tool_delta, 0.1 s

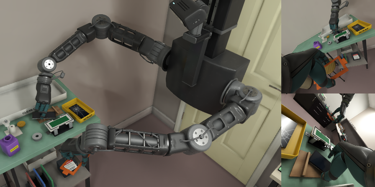R -381 873 912, -29 94 -17, 31 -7 -95, 37, tips 15 11 124, 15 82 126, 6 44 74, -10 41 66. L -168 830 623, 0 100 0, 90 0 -43, 54, tips 15 -11 124, 23 -80 125, 6 -80 125, -10 -43 56. Base. Camera 907, 6 62 78, 100 -9 0

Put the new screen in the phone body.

R505500510501500500501t500499500i500501500m500500500r500500499 L500500500500500500485t502472495i499513498m499513497r500500500 B500500500
